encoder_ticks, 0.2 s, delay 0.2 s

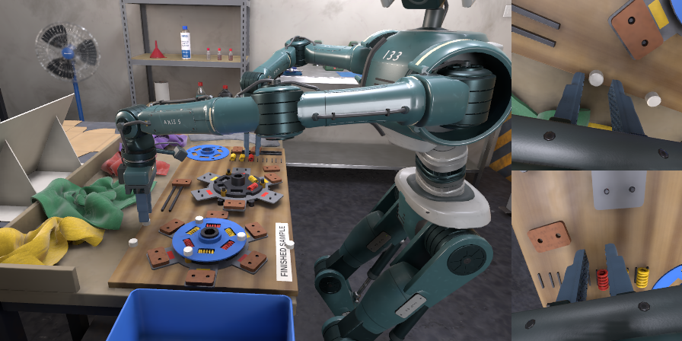R joints 93 43 -104 110 -92 78 -33, 424 -166 69, 0 0 -100, 99 17 0, 20. L joints 86 11 -102 33 98 -79 32, 641 177 46, 1 1 -100, -17 99 0, 29. Torso joints 380. Base. Camera 366 847 455, 4 -91 -40, -100 -5 2
3102,2542,864,3298,996,2930,1669,20,3021,2169,884,2420,3165,1152,2409,29,380,0,0,2048

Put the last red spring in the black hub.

3078,2642,849,3286,971,2911,1668,20,3022,2169,884,2421,3164,1151,2410,29,380,0,0,2048
